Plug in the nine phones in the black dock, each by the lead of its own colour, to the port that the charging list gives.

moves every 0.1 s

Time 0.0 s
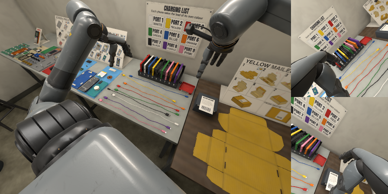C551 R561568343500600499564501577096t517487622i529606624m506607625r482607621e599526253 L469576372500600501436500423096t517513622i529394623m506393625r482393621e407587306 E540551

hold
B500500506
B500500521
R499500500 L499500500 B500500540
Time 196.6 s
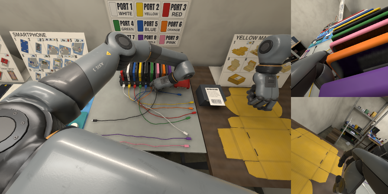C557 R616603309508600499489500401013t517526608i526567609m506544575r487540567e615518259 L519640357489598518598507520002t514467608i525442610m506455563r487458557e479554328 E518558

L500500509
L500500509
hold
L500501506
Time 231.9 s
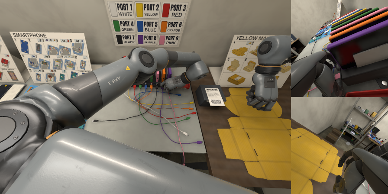C557 R616604309508600499489500401013t517526608i526567609m506544575r487540567e615519258 L537641357494598519598503519011t515472607i526435609m506455565r487458558e495560317 E518558

hold
hold
L499501492503503501500i500500501
L499503483506507501500
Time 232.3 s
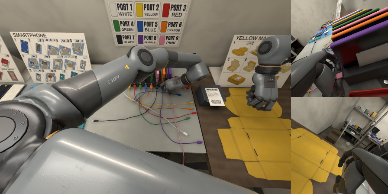C557 R616604309508600499489500401013t517526608i526567609m506544575r487540567e615519258 L537642355494597523599503516011t515472607i526436609m506455565r487458558e494559317 E518558

L499503481506508501500
L500502484505506501500
L500501491503504500500t501499500i500500499m500501503r500501503
Lt502499500m500501506r500501505
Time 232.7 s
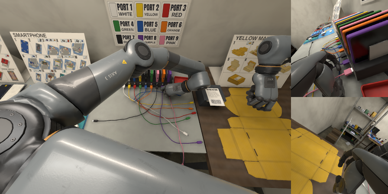C557 R616604309508600499489500401013t517526608i526567609m506544575r487540567e615519259 L537642350496595530600502508010t515472607i526436609m506456567r487459560e492555320 E518558

L499500500500500500500m500501507r500501506
Lm500500505r500500505
Lm500500503r500500503
L501500501m500500502
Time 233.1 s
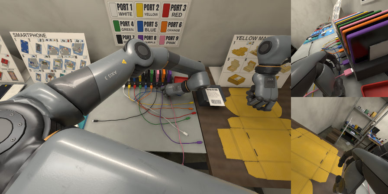C557 R616604309508600499489500401013t517526608i526567609m506544575r487540567e615519258 L536642350495595529600502508009t517472607i526436609m506456574r487459566e492555320 E518558

L502501502t501498500i500503500r500500501
L501501501500499501500t501496500i500505500m500500501
hold
L500500500500500500500t500497500i500505500
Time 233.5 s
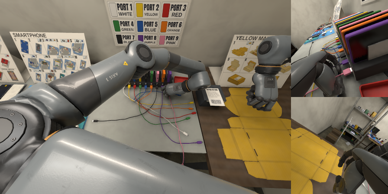C557 R616604309508600499489500401013t517526608i526567609m506544575r487540567e615519258 L537643350494595529600503509004t517469607i525440609m506456575r487459567e493556319 E518558

Li500505500
Lt500498500i500505500
Lt500497500i500505500
Lt500496500i500505500
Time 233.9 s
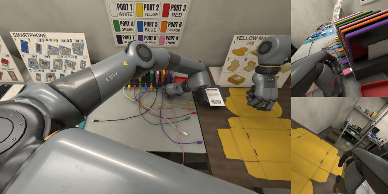C557 R616604309508600499489500401013t517526608i526567609m506544575r487540567e615519258 L537643350494595529600503509000t517465608i525446609m506456575r487459567e493556319 E518558

Lt500496500i500504500
Lt500496500i500505499
Lt500496500i500505499
L500500502t500495499
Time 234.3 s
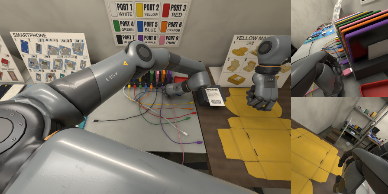C557 R616604309508600499489500401013t517526608i526567609m506544575r487540567e615519258 L537643350494595529600503509000t517463609i524449610m506456575r487459567e493556319 E518558

L500500504t500498499i500502499
L500500505t501494497i500505496m500500499r500500499
L500500507t501492495i499508494m500500497r500500497
L500500508t502491495
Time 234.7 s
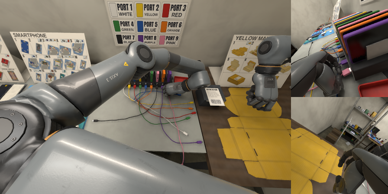C557 R616603309508600499489500401013t517526608i526567609m506544575r487540567e615519259 L537643351494596529600503508000t517462608i524450609m506456573r487459565e494556319 E518558

R500500501 L500499510m500500497r500500497
L500500511m500500497r500500497
L500500513i499509495m500500497r500500497
Lm500500497r500500497
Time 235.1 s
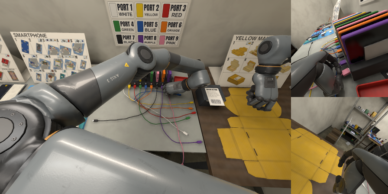C557 R616603309509600500489501401013t517526608i526567609m506544575r487540567e615519259 L537643353494596529600503509000t517462608i524449609m506456569r487459561e494557319 E518558

Lm500500497r500500497
Lm500500497
Lm500500497r500499498
Lm500500497r500499498
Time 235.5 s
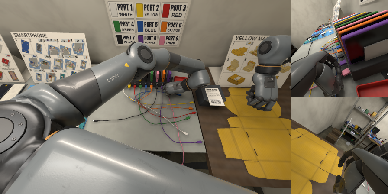C557 R617603309509600500489501401013t517526608i526567609m506544575r487540567e615519259 L537643353494596529600503509000t517462608i524450609m506456565r487459558e494557319 E518558

Lm500499498
Lr500499499
Li499508495
L500500505t501496497i500503497m500500502r500500502
L500500500t501504499i501493499m500500506r500501505
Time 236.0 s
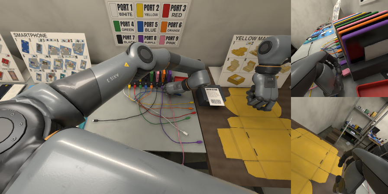C557 R616603309508600500489500401013t517526608i526567609m506544575r487540567e615519259 L537642353494595529600503509000t517462608i524449609m506455564r487458557e494556319 E518558

L500500499t500509501i501487500m500502508r500501505
L500499498t500511501i501487500m500501508r500501506
L500494494t500507501i501489501r500501505
L500487488499499500500i500496500m500499503r500501504
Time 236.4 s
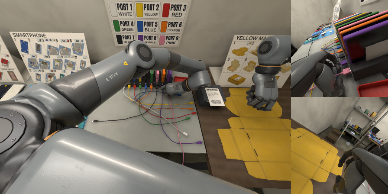C557 R616603309508600499489500401013t517526608i526567609m506544575r487540567e615519258 L537641351495595530600503509009t517472608i526435609m506457574r487459564e493555319 E518558

L500480476499498500500i500500501
L500475463499496500500i500502500m500500501
L502476451499494500500
L504479445498492500500
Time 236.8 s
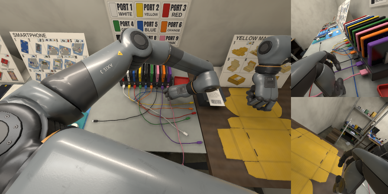C557 R616603309508600499489500401013t517526608i526567609m506544575r487540567e615519258 L538632336494596528599502514010t517472608i526435609m506456575r487460566e491548321 E518558

L505484442498490501500e506495496
L506488441498490500500e511498494
L508492440497490500500e514495490
L508496439497490500500e516499488
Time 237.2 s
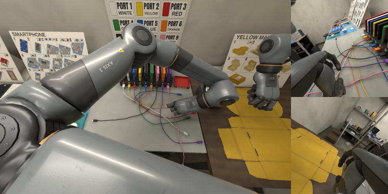C557 R616603309508600499489500401013t517526608i526567609m506544575r487540567e615518258 L540625310490597524596503527010t517472608i526435609m506456575r487460566e495545319 E518558

L507501438498490500500e517508487
L508504439498490500500
L508509442498491499500e514521486
L506515445498493499500
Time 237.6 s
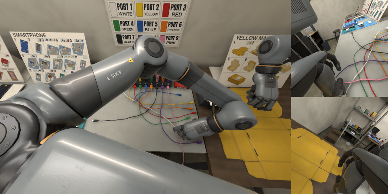C557 R616603309508600499489500401013t517526608i526567609m506544575r487540567e615518258 L543627284488597521591503541010t517472608i526435609m506456575r487460566e502550313 E518558

L504520456498495500500
L503522469
L501519482
L501513492
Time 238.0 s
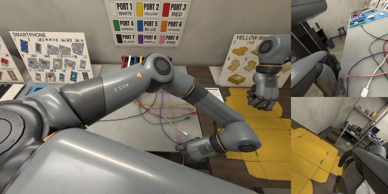C557 R616603309508600499489500401013t517526608i526567609m506544575r487540567e615518258 L545635270486597519589504545010t517472608i526435609m506456575r487460566e506558306 E518558

L500507498
hold
hold
hold
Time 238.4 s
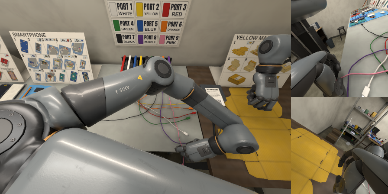C557 R616603309508600499489500401013t517526608i526567609m506544575r487540567e615518258 L545637269487597518589504545010t517472608i526435609m506456575r487460566e507559306 E518558

L499506498500500498500e497509501
L498512497500501497500e495516501
L498514497500501497500e494515501
L499511498500501497500t500498499i500503500e495511501
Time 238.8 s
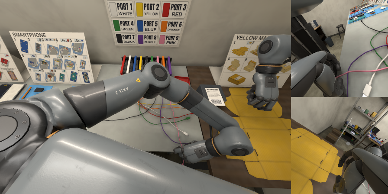C557 R616603309508600499489500401013t517526608i526567609m506544575r487540567e615518258 L544642268490598518590501544010t517472608i526435609m506456575r487460566e505564306 E518558

L499507499t500496499i500505500
hold
L500500500t500497500i500505500
Li500505500
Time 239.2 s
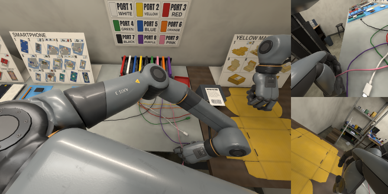C557 R616603309508600499489500401013t517526608i526567609m506544575r487540567e615518258 L544643268492598518590500543003t517468607i525442609m506456575r487460566e504565306 E518558

Lt500498500i500505500
Lt500497500i500505500
Lt500496500i500505500
Lt500496500i500504500
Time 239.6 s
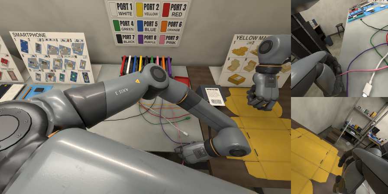C557 R616603309508600499489500401013t517526608i526567609m506544575r487540567e615518258 L544643268492598518590500543000t518465608i524448609m506456575r487460566e504565306 E518558

Lt500496500i500505499
Lt500496500i500505499
Lt500495499
Lt500498499i500501499
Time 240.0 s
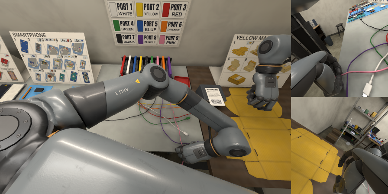C557 R616603309508600499489500401013t517526608i526567609m506544575r487540567e615518258 L544643268492598518590500543000t518463608i524450610m506456575r487460566e504565306 E518558

L499496501t500495497i499505496m500500499
L499490502t501491495i499509493m500500497r500500497
L498482504t502487493i499512491
L497474506500499500500i499511492m500500497r500500497
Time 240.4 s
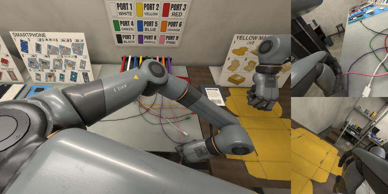C557 R616603309508600499489500401013t517526608i526567609m506544575r487540567e615518258 L544637269492598519590499544000t518462607i524451608m506456573r487460564e503563308 E518558

L495469508500494500500m500500497r500500497
L493468510500489500500m500500497r500500497e487481518
L491468512500483500500m500500497r500500497e484476520
L490469514500478501500m500500497r500500497
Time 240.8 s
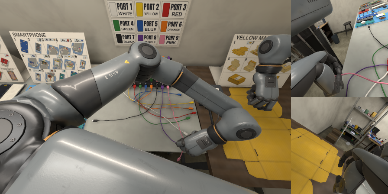C557 R616603309508600499489500401013t517526608i526567609m506544575r487540567e615518258 L540623274489598517580499560000t518462607i524451608m506456569r487460560e498554316 E518558

L490472517500476501500m500500497
L490475519499475500500m500500497r500499498
L491481519499476500500m500500497
L494488518500478501500r500499499
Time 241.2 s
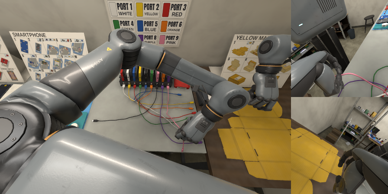C557 R616603309508600499489500401013t517526608i526567609m506544575r487540567e615518258 L537614281484598512556499583000t518462607i524451608m506456565r487459558e484550325 E518558

L497494514500484501500m500499498r500499499
L499498509500490500500r500499499
L500500504500495500500r500499499
Lr500499499
